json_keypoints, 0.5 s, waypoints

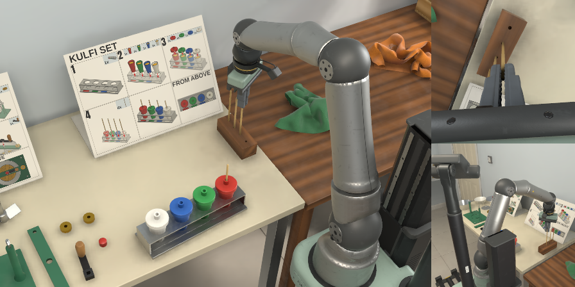R 42 -482 171, 0 0 -100, 87 50 0, 4. Base. Camera 759 550 1299, -37 -59 -72, -87 49 4
{"arm": {"points": [41.7, -482.0, 290.7, 31.4, -487.7, 170.7, 52.1, -475.8, 170.8]}, "base": [0.0, 0.0, 0.000]}

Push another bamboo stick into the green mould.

{"arm": {"points": [97.5, -435.8, 347.3, 88.8, -440.5, 227.3, 106.1, -430.5, 227.3]}, "base": [-0.2, 0.0, 0.000]}
